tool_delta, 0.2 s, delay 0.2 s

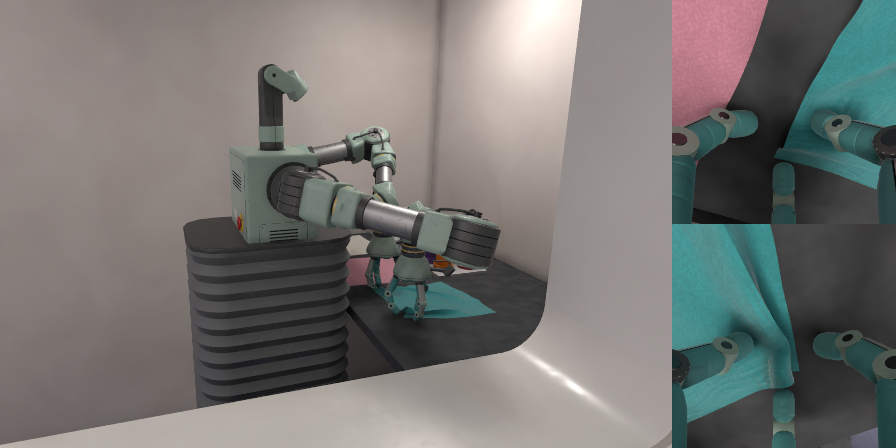R 193 499 1103, 0 100 0, -67 0 -74, 51, tips 0 -34 147, 29 16 147, -29 17 146. L 137 497 1280, 0 100 0, 96 0 -29, 46, tips 0 31 147, 26 -15 147, -27 -16 147. Base. Camera 1396, 0 24 97, 100 -1 0

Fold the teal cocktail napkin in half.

R500508502500500500499t500500500i500500500m501500500 L500492502500500500501t500500500i501499500m500500500 B500500500
